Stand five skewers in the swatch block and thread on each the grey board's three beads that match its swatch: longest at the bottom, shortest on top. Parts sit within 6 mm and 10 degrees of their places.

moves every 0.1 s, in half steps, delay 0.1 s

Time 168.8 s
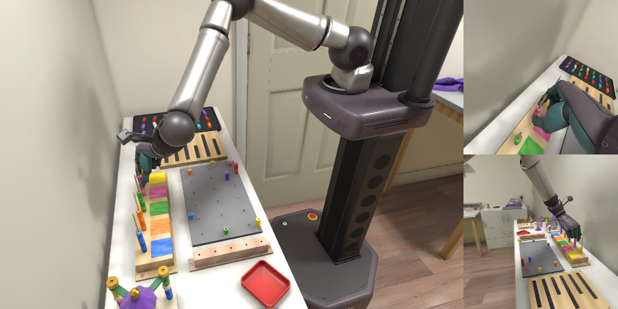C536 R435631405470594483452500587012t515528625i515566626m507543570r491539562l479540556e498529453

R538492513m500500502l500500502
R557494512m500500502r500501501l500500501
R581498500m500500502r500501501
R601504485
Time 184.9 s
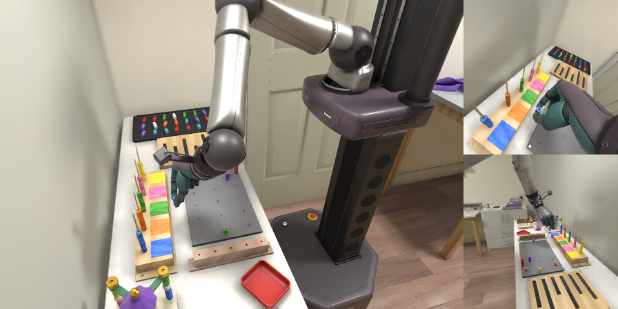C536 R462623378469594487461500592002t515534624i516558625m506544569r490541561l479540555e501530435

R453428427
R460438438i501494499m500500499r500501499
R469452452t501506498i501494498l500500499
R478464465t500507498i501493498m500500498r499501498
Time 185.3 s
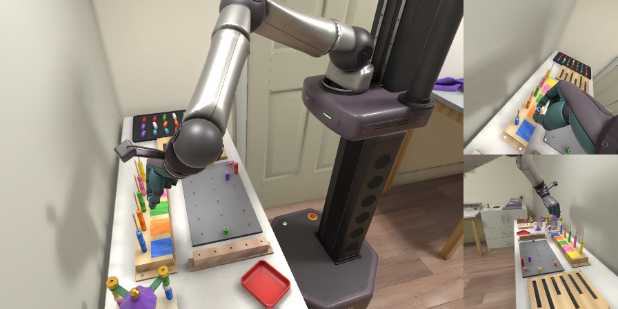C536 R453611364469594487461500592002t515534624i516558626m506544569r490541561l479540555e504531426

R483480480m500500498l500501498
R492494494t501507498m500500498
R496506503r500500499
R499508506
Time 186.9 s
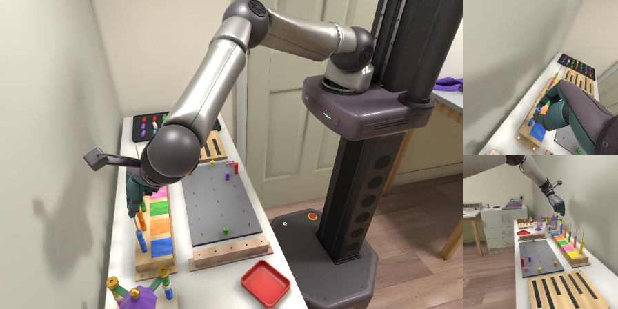C536 R446610358469594487461500592002t515534624i516557626m506544566r490542558l478541553e505537420

R503522504
R503528504
R502540501
R502548501
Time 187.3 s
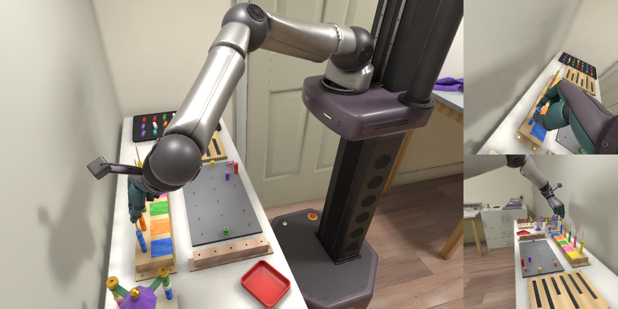C536 R446615358469594487461500592002t515534624i516557626m506544566r490542558l478541553e505539419

R501548503
R503540504
R503528504
R502516501
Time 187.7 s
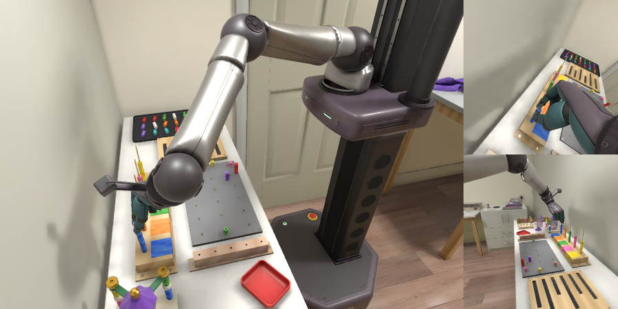C536 R446623358469594487461500592002t515534624i516557626m506544566r490542558l478541553e504543418

hold
hold
hold
R503498504t500505499i501495498
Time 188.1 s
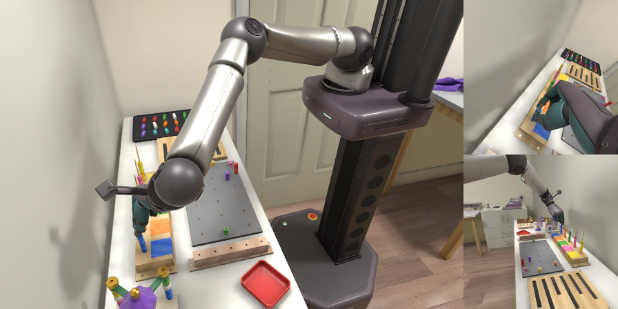C536 R446625358469594487461500592002t515534624i516557626m506544566r490542558l478541553e504545418

Rt500502500i500498500
Rt500499500i500501500
Rt500497500i499503500
Rt500495500i499505500
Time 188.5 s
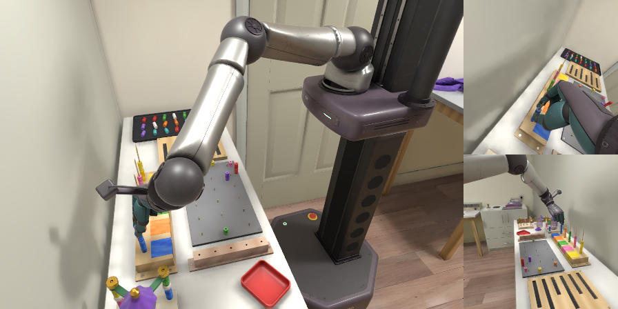C536 R446625358469594487461500592004t515533625i516558626m506544566r490542558l478541553e504545418

Rt500494500i499508500m500500502r500500502l500499502
Rt500497500i500506500m500501504l500499504
Ri500503500l500500503
Rm500500502r500500502l500500503
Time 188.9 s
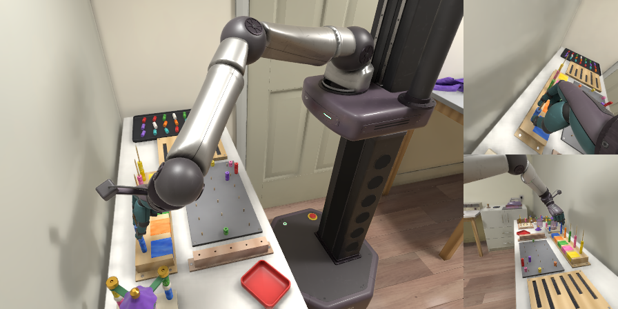C536 R446625358469594487461500592013t515528625i515566626m506545569r490542560l478540556e504545418

Rm500500502
R503498504m500500502r500500502
R511496506m500500502r500500502l501500501
R519494510m500500502r500500502
R532492521r500500502
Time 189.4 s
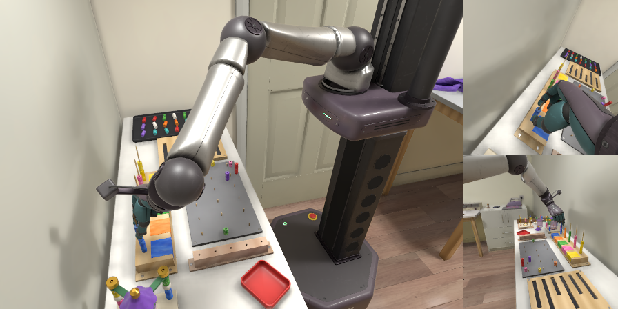C536 R446625358469594487461500592013t515528625i515566626m507545571r490542563l478540558e504544418

R544492537l500499501
R552496559500498500500m500499501r500499501
R559504581500496500500r500499501
R559510597500492500500m500499501l501500500
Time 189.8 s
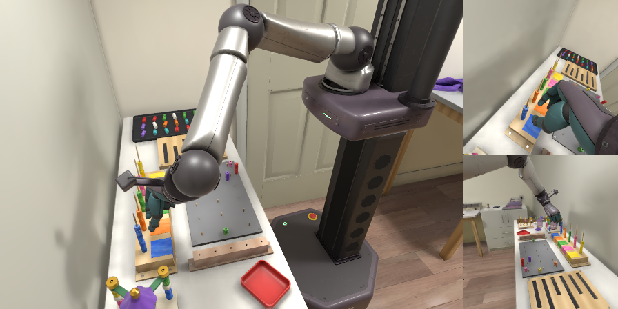C536 R453624364468594486461500592013t515528625i515566626m507544573r490541565l478539559e502538424

R559512606500490500500r500499501
R557512610501490498500e492456584
R559512611501490498500e495462581
R559514611501490498500
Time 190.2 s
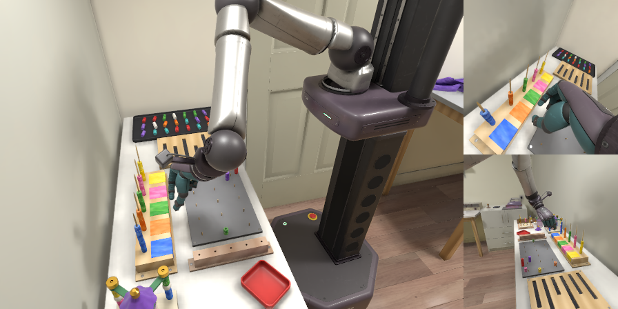C536 R463626382469594485455500590012t515528625i515566626m507543574r490540566l479539559e501529438

R559514611500490500500
R559514611500490500500
R557514610500488500500
R557514610501488498500
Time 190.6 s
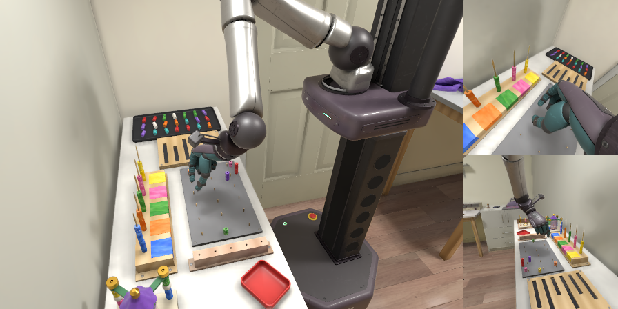C536 R474629401470594483450500587012t515528625i515566626m507543574r490540566l479539559e501522452

R556514611501490498500e512476567
R559514611501490498500e514480568
R559514611500490500500e515484567
R558514608500490500500e516486563
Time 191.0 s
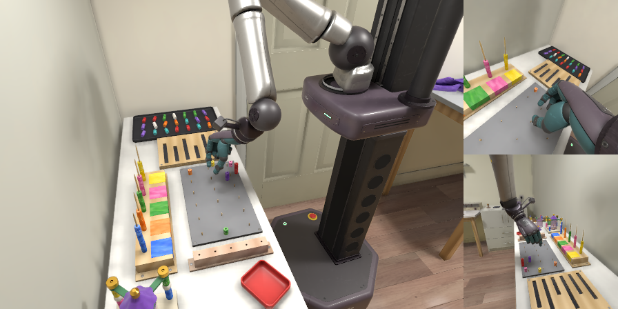C536 R484632421472594481444500583012t515528625i515566626m507543574r490540566l479539559e504517464

R554512603500490500500e516488560
R547510591500490500500e516492556
R539510575500488500500
R532508555500490500500
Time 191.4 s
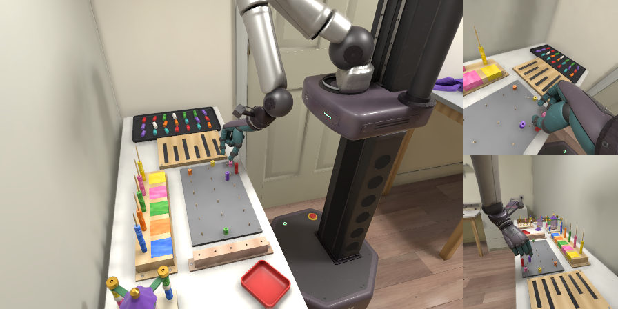C536 R494634439473594479438500579012t515528625i515566626m507543574r490540566l479539559e507515475

R522506539500492500500
R510506524
R504510514
R501510507
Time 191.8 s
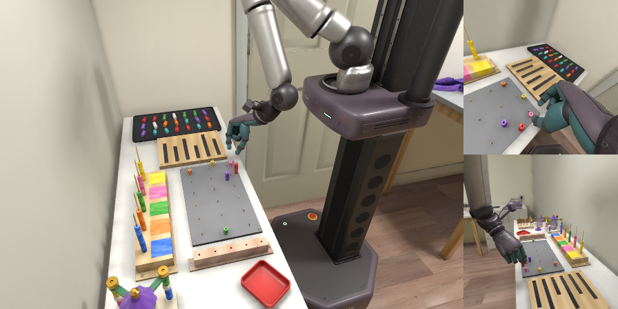C536 R498635447474594477434500575012t515528625i515566626m507543574r490540566l479539559e508515481

R501508503
hold
R502502501
hold
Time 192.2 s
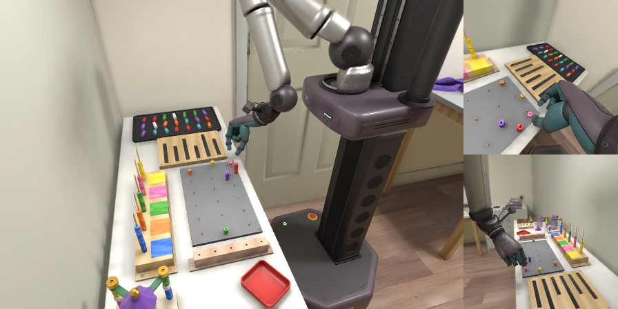C536 R498637448474594477434500575012t515528625i515566626m507543574r490540566l479539559e507516481

hold
hold
R497508496
R494518494
R491532491
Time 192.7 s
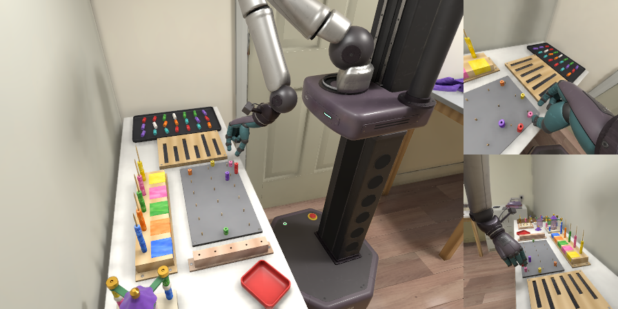C536 R497638448474594477434500575012t515528625i515566626m507543574r490540566l479539559e507517481

R490540490
R491544491
R496540495
R499530497
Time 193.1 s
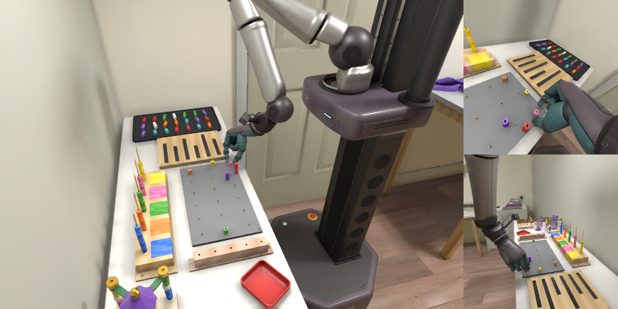C536 R495645446474594477434500575012t515528625i515566626m507543574r490540566l479539559e502525479

R502518501e490528502
R502508501
hold
hold
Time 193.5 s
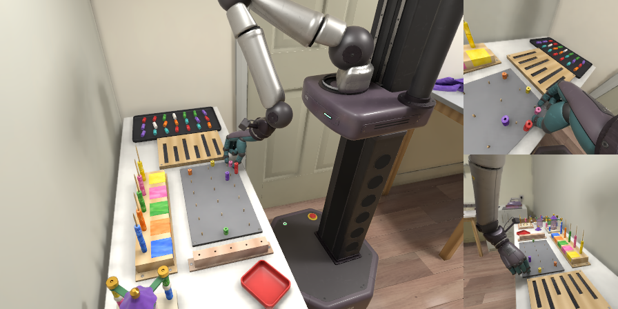C536 R495649446474594477434500575012t515528625i515566626m507543574r490540566l479539559e499530479

hold
Ri500499499
R500500500t500501500
R500502500
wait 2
Rt500505500i500497501
hold
Rt500506500i500495500
R500502500t500507500i501493500
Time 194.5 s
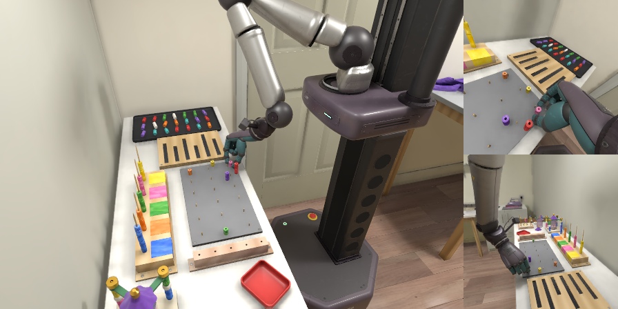C536 R495649446474594477434501575008t515530625i515563626m507543574r490540566l479539559e500530479

Ri501494500
Rt500507499i501494500
Ri500496498
Rt500510497i501492497m500500498r500501498l500500498
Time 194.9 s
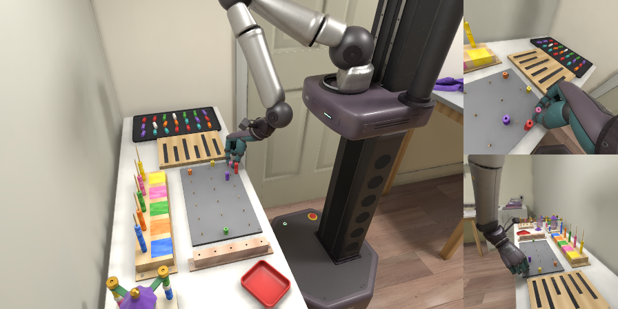C536 R495649445474594477434501575003t516533626i516558627m507543574r490540566l479539559e500530479

Ri501492497m500500497r500500497
R501494503t500511497i501491498m500500497r500500497l501500497
R501484503m500500497r500500497
R502466501t500509497i501492497m500500497r500500497l500500498
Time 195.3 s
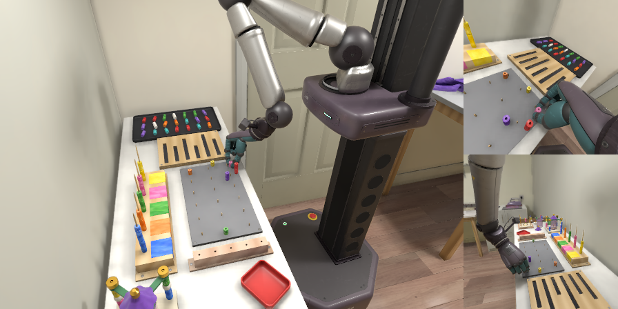C536 R495648445474594477434501575001t515535625i516557626m507544571r490540563l479539557e500530479

R500450500t500506498i501493497m500500497r500500497l500500498
R490430493t501506498r500501498l500501498
R475418482i501494498l500501499e557404499
R447420463500502500500t501507498e558412490
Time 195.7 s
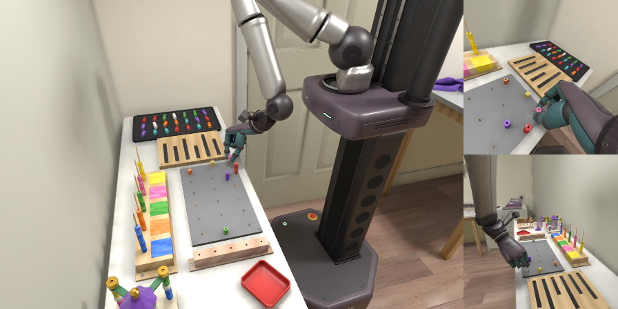C536 R495641445474594477434500575001t515534625i516557626m507544568r490540560l479540554e504520479

R424430446500504500500e544432480
R406440434500506500500e528456472
R401444430500508500500e514474469
R401448431500510500500e503488468
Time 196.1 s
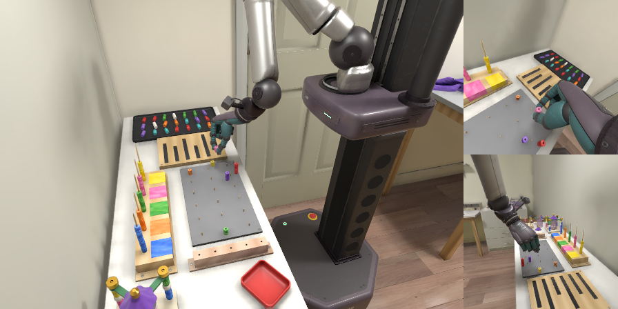C536 R482628437474594478436500577001t515534625i516557626m507544568r490541560l478540554e513507476

R401448431500510500500e495498468
R401450430500510500500e487508468
R399450430499510502500
R400450429499510502500
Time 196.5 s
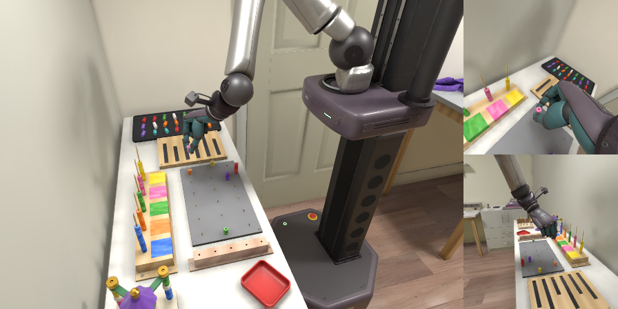C536 R464618424473594480441500581001t515534625i516557626m507544568r490541560l478540554e512506470

R402450432499510502500
R414456441500508500500
R429464451500508500500
R446472465499508502500
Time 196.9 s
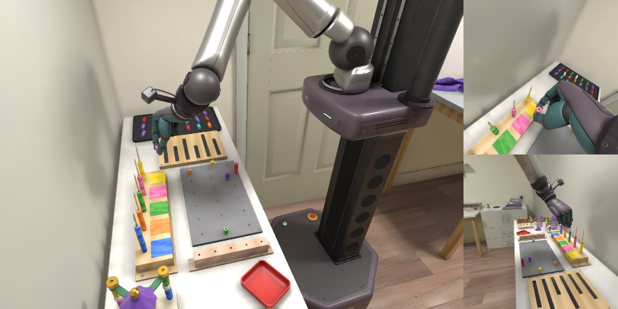C536 R446610412471594482446500584001t515534625i516557626m507544568r490541560l478540554e509510463

R463480476499508502500
R479494489
R491504500
R497510505
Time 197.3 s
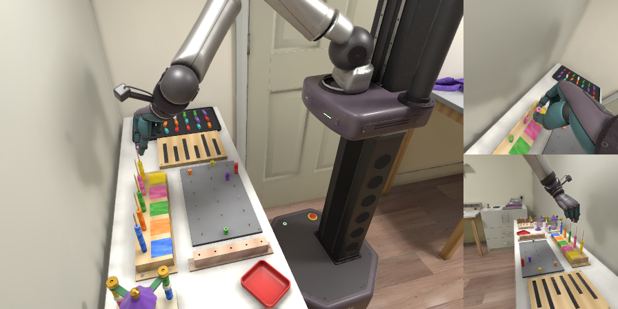C536 R438606406471594483450500587001t515534625i516557626m507544568r490541560l478540554e506513459

hold
R500504504
R501502503
hold
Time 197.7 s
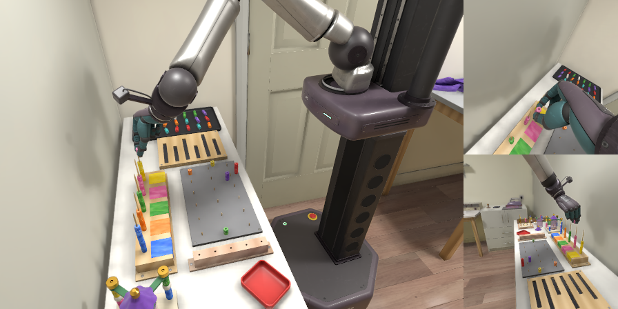C536 R437608407470594483450500587001t515534625i516557626m507544568r490541560l478540554e506514458

hold
hold
R491500495
R481504490
R481506490
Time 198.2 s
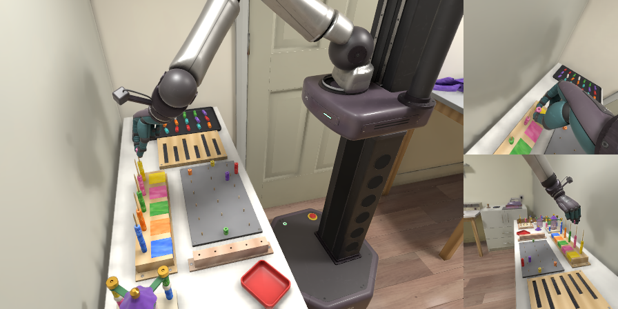C536 R437608407470594483450500587001t515534625i516557626m507544568r490541560l478540554e505514458

R487508495
R496508500
R500510500
R502512501
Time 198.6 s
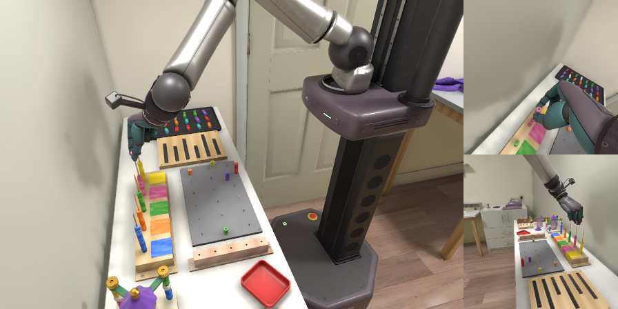C536 R434610405470594483450500587001t515534625i516557626m507544568r490541560l478540554e504517457

R502516501
R503522504
R504530502
R504542502
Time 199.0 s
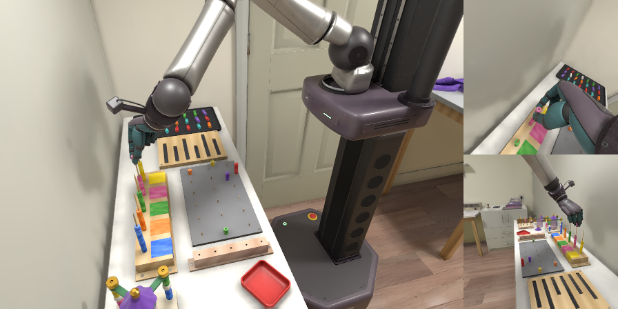C536 R434613405470594483450500587001t515534625i516557626m507544568r490541560l478540554e503518456

R504550502
R502548501e482534495
R503540504
R501526503
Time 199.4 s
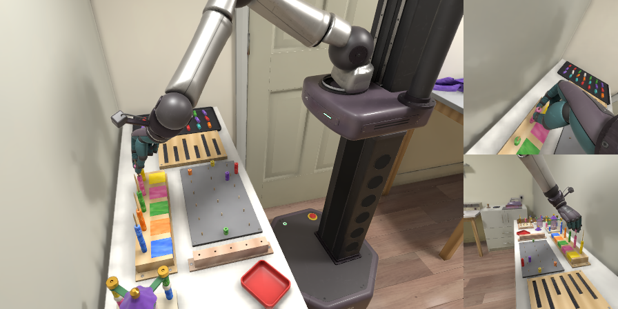C536 R434621405470594483450500587001t515534625i516557626m507544568r490541560l478540554e500523455

R503516504t502507498r500500501l500500501
R502506501
hold
hold
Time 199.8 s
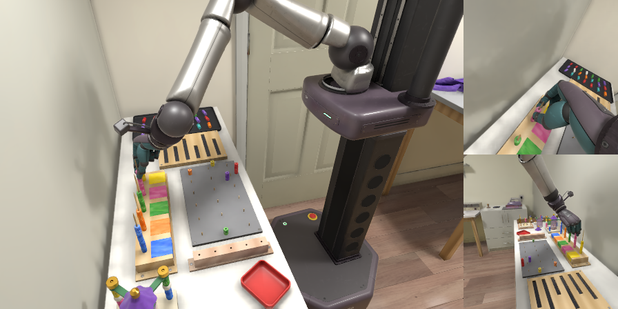C536 R434625405470594483450500587001t516535625i516557626m507544568r490541561l478540555e499526454

hold
Rt500503499i500497499
Rt499500500i500499500
Rt500498500i500502500
Rt500496500i499504500
Rt500493500i499508500m500500502r500500501l500500501
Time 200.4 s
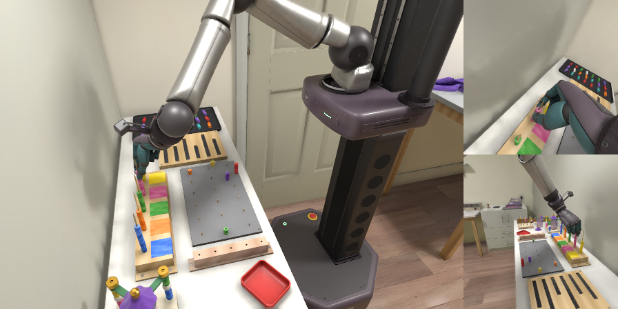C536 R434625405470594483450500587004t516533625i516559626m507544568r490541561l478540555e499526454

Rt499495500i499507500r500500502l500500502
Rt499498500m500501503r500499503
Ri500501500m500500502r500499503l500500502
Rm499500502r500500502
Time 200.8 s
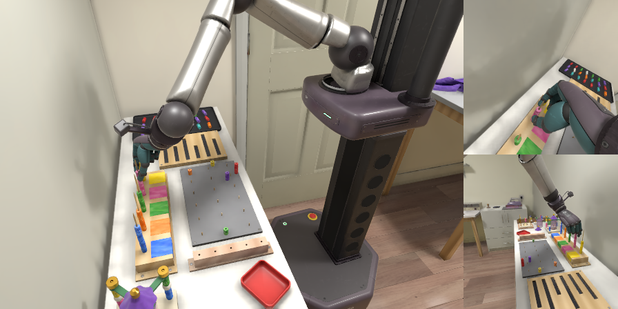C536 R434625405470594483450500587013t515527625i515566626m507544570r490540563l478540557e499526454

Rm499500502r500500502l501499502
R506498506m500500502l501499502
R511496508m500500502
R524494515m500500502
R537494524
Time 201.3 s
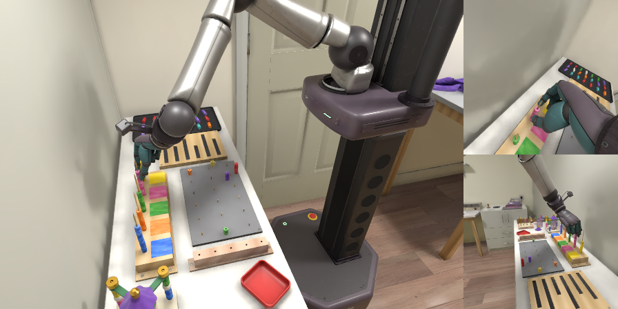C536 R435625406470594483450500587012t515528625i515566626m506544573r490540566l479539559e499525455

R552500539
R567510553
R576518565
R582526571
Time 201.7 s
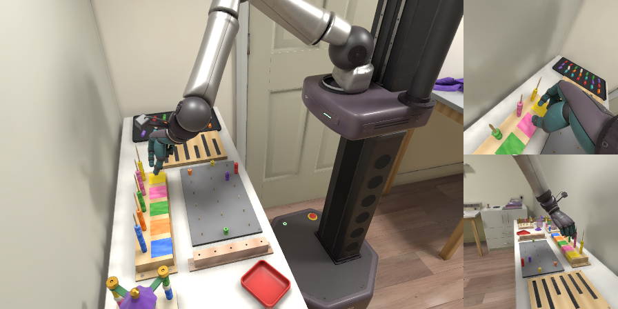C536 R445626413470594483450500587012t515528625i515566626m506544574r490540566l479539559e502520459

R583530574
R583532574501502498500e510488537
R583530574e508492536
R585532575e506496535
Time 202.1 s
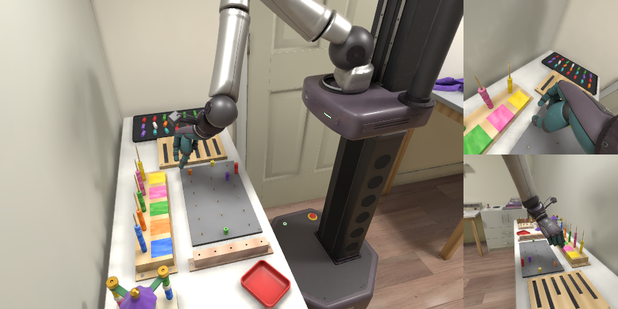C536 R460631426470594483450500587012t515528625i515566626m506544574r490540566l479539559e504516465

R583532574e505498532
R581532573500502500500e502502530
R575528567e499506527
R565524557e497508523
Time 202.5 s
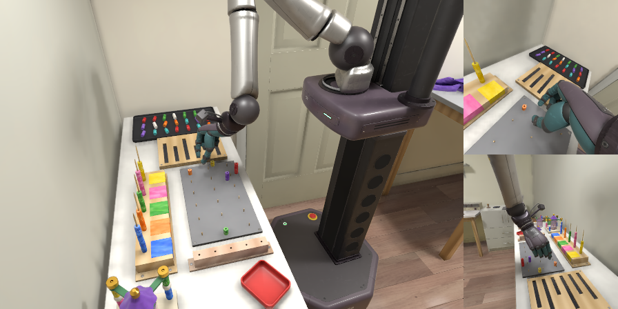C536 R474637439470594483451500587012t515528625i515566626m506544574r490540566l479539559e505516471

R551518545
R537512533
R523510521
R511512513
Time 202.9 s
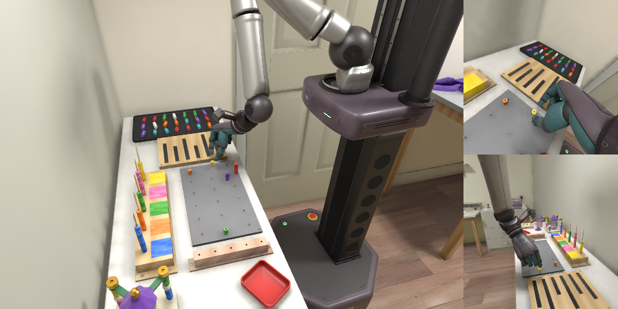C536 R483640446470594483451500587012t515528625i515566626m506544574r490540566l479539559e505517475

R502512508
R500510504
R501506503
R501504503
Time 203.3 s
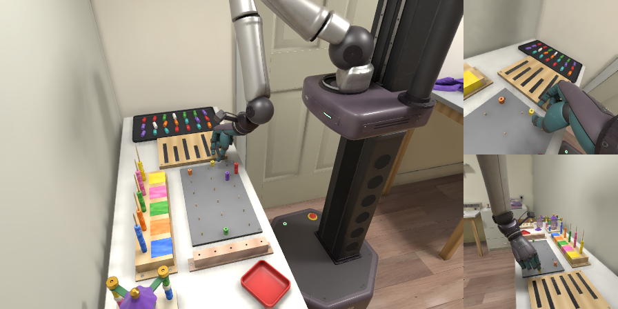C536 R483642448470594483451500587012t515528625i515566626m506544574r490540566l479539559e504519475

hold
hold
hold
R496502498
R494508494
